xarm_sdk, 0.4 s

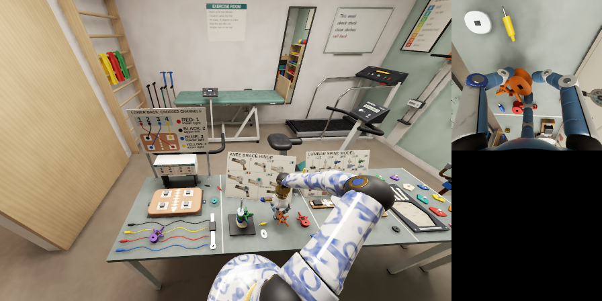R 435 -212 63, -8 -4 -100, 78 -62 -3, 41, tips 0 -32 147, 16 9 143, -28 20 146. Base. Camera 26 138 852, 78 -12 -61, -15 -99 0
arm.set_servo_cartesian([434.8, -212.3, 62.9, -178.0, 4.5, 51.8])
arm.set_gripper_position(243)
arm.move_thumb(0.0, -31.9, 146.6)
arm.move_index(16.0, 9.2, 142.7)
arm.move_middle(-28.0, 20.2, 146.5)
base.move(0.0, 0.0, 0.0)

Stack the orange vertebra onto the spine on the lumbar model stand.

arm.set_servo_cartesian([437.1, -160.8, 138.8, -189.5, 0.8, 67.7])
arm.set_gripper_position(152)
arm.move_thumb(0.0, -22.1, 143.7)
arm.move_index(15.8, 8.9, 142.5)
arm.move_middle(-19.5, 6.9, 142.4)
